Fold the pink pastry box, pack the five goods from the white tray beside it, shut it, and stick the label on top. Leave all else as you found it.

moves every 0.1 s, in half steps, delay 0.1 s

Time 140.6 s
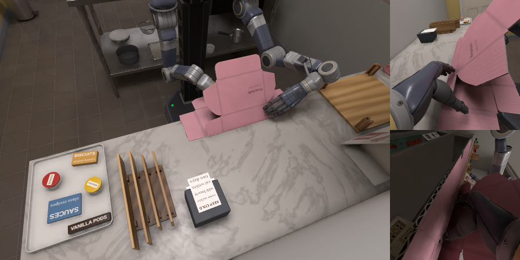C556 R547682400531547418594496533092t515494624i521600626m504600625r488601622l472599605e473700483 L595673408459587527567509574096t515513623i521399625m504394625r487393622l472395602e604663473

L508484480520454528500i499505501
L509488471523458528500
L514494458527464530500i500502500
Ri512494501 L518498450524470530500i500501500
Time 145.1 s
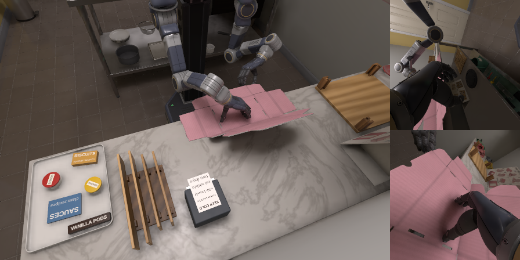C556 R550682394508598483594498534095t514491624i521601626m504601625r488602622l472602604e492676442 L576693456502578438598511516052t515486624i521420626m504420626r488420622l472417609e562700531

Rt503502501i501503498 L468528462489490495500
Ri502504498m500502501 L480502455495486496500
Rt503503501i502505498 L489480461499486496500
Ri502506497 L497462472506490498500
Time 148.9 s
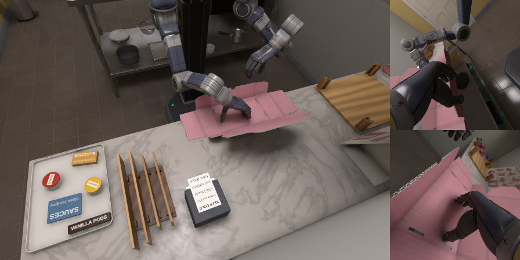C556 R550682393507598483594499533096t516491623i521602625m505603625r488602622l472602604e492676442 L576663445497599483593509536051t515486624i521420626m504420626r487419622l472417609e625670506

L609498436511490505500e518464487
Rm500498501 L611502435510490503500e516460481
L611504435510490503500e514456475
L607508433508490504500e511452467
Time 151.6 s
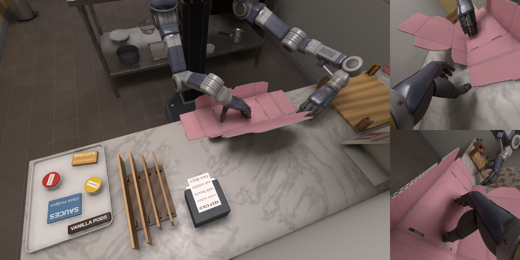C556 R550682393508598483594498534096t515490623i521600626m504602625r488602622l472602604e492676442 L631676399488599490578515560055t546470623i523397623m504403628r487411622l472415609e626644483

Ri503503498 Lt488445461m500472483r497468483l492474483
Lt486471479i501494494m500490491r499487490l495483486
Li500501500m500496496r499493493
R497530502502500503500i501499501 Lt498504507i501508507m500527516r500507506l499498497
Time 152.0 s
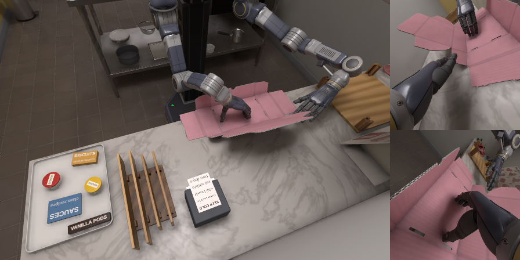C556 R550682393507598483594499534096t515491623i523605624m504603625r488602622l472602604e492676442 L631676399488599490578515560028t560398575i526359600m504352607r483362604l462381590e626644483

Lt492512515i502518514m501583513r503557518l502525514
Ri501498501 Lt483519517i503519513m501605473r507598492l512568508
Ri500497501 Lt477517512i502520511m501576444r507588450l516579475
Lt482512505i501511504r505544439l512555454
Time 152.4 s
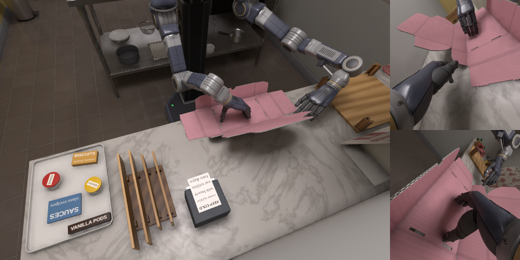C556 R550682393507598483594499534096t514491623i522605624m503603625r488602622l472602604e492676442 L631676399488599490578515560000t546412592i528382619m505450604r487441611l470428603e626644483

Ri500496501 Lt490504500i500505501l506517461
Ri500496502 Lt497503501m500500493l503500483
Lt500503501m500499494l501498494
Ri499495502 L485512489501502502500
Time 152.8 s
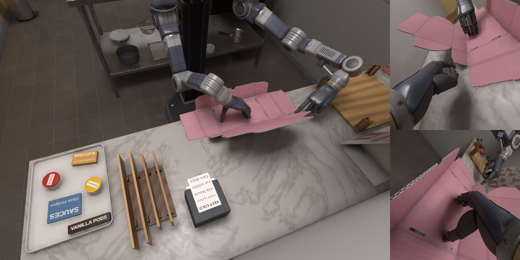C556 R550682393508598483594499534096t514491623i522604625m503603625r488602622l472602604e492676442 L631676399488599490578515560000t533420594i529391622m505460567r490463559l478463557e626644483

Rm501497501 L467530474500506500500
Rm502497501 L455536471500510500500
Ri499495501 L456532480500510500500
L465514506
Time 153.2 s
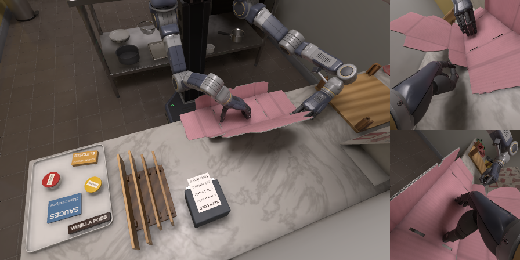C556 R550682393508598483594499534096t514491623i522603625m503602625r488602622l472602604e492676442 L624682394487599491581516556000t533422595i528391622m505460564r490463559l478462555e622644479

L482490540i501499500
L485476558500498500500
Ri499494502 L477474558500494500500
Rm503497501 L464476550500486503500
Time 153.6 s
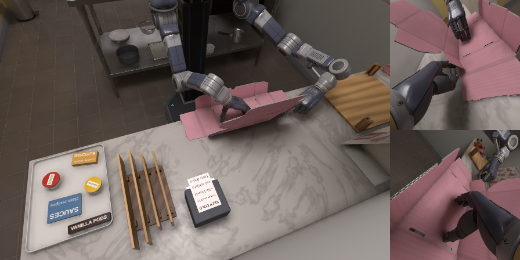C556 R550682394508598483594498534096t514491623i522603625m503602625r488602622l472602604e492676442 L619680402488599491581515556000t533422595i528390622m505460564r490463559l478462555e625653486

Ri499494502 L452478539500478503500i501499499
Rt504505501i499494502 L442482529500470503500
L435488522498464504500i501499499
L432496514497462502500e484546539
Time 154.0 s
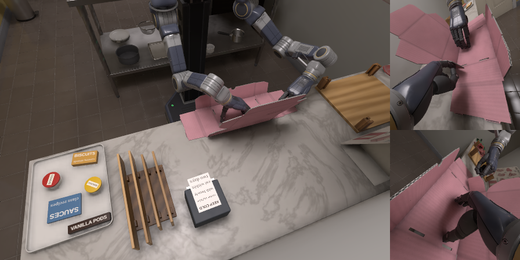C556 R550682393508598483594498534096t514490623i521603625m503602625r488602622l472602604e492676442 L609676410488599488569517571000t533422595i528391621m505460564r490463559l478462555e625665498

L429504507497460502500e479542530
L432510497497458502500
L436516489498458501500
Ri499494502m503498502 L444520484498462501500i501499500
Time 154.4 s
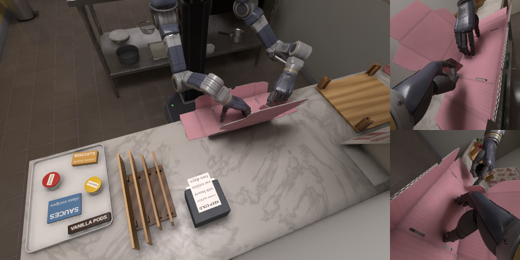C556 R550682393508598483594498534096t514490623i521603625m503602625r488602622l472602604e492676442 L594677411492598482543520588000t533422595i529390621m505460564r490463559l478462555e621675505

L450524479498466501500
L463526475500470500500
R496530501i499495501m503498501 L473526475500474500500
Ri499496501 L483518480500482500500
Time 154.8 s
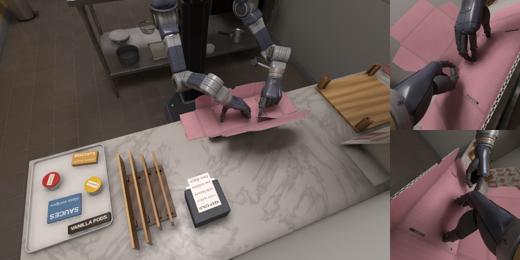C556 R550682393508598483594498534096t514491623i521600626m504602626r488602622l472602604e492676442 L585682407496598480520521596000t533422595i530390621m505460564r490463559l478462555e614680503

Rm503498501
Ri500498500 L506490505503504500500
Ri500499500 L520468520504512499500i499500500
L526448533508514497500e538464495
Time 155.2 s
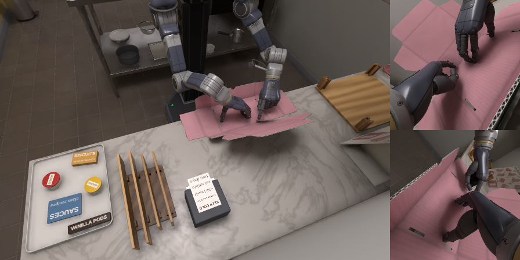C556 R550682393508598483594498534095t515491623i520599626m504602626r488602622l472602604e492676442 L585681406496598481517520597000t533422595i530390621m505460564r490463559l478462555e613680501

Ri501500499m503498500 L526438543512512496500
Ri501501499 L520432549515508497500
Ri501502498 L516430553518506497500
Ri501503498 L512438565519502496500
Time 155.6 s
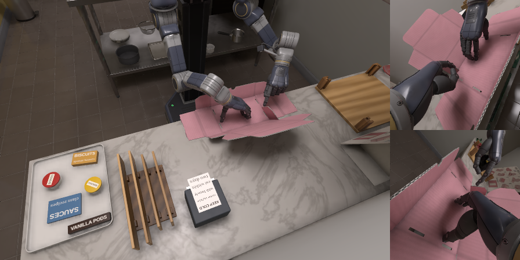C556 R550682393508598483594498533095t515491623i520599626m505602625r488602622l472602604e492676442 L590668416498599489525511596000t533422595i529390621m505460564r490463559l478462555e621672500

Ri501504498 L512454585521500495500
Ri501505498 L508470600522496496500e541458530
Ri501507497m502497501 L505484610524494495500e560440560
Ri501507497m501497501 L504492615523494494500e565424581
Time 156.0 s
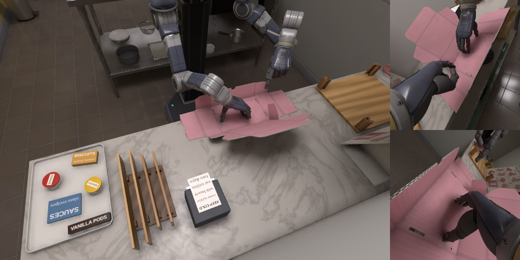C556 R550682393507598483594499533096t515491623i521601626m505603625r488602622l472602604e492676442 L592659436501600504524496597000t533422595i529390621m505460564r490463559l478462555e628663501

Ri502508496 L502494616522494496500e559416596
Ri502509496 L502496585518494497500e538434571
Ri502510495m501496501 L500498537e516468533
Ri501508495
